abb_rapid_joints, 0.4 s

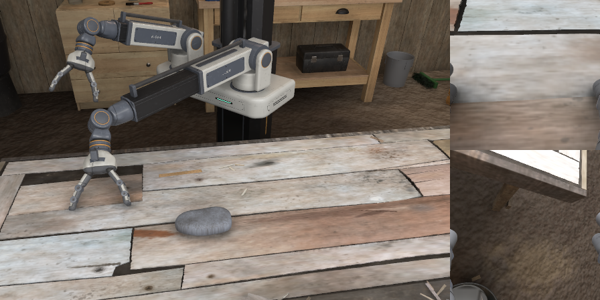R joints 13 106 13 23 -72 15, 605 -199 151, 61 25 -75, 74 -53 42, 126, tips 0 -75 146, 12 74 147, -12 74 147. L joints -8 86 245 -48 -59 155, 846 212 23, 57 56 -60, 68 -74 -5, 126, tips 0 75 146, 12 -74 147, -12 -74 146. Torso joints 463. Camera 1310 988 746, -67 -50 -55, -60 80 0
T_ROB_R: MoveAbsJ [12.6,106.4,13.2,23.5,-72.2,15.0], vmax, fine, tool0;
T_ROB_R: g_MoveTo 126.1;
T_ROB_R: Set_thumb [0.0,-74.9,145.6];
T_ROB_R: Set_index [11.5,73.6,146.7];
T_ROB_R: Set_middle [-11.5,73.6,146.7];
T_ROB_L: MoveAbsJ [-8.2,86.3,244.8,-48.2,-58.6,155.3], vmax, fine, tool0;
T_ROB_L: g_MoveTo 126.1;
T_ROB_L: Set_thumb [0.0,74.8,145.6];
T_ROB_L: Set_index [11.5,-74.1,146.5];
T_ROB_L: Set_middle [-11.5,-74.3,146.1];
Set_torso [463.3];

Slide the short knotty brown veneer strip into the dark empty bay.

T_ROB_L: MoveAbsJ [-11.1,85.9,224.7,-49.4,-60.8,157.8], vmax, fine, tool0;
T_ROB_L: Set_thumb [0.0,75.2,145.4];
T_ROB_L: Set_middle [-11.5,-73.6,147.1];
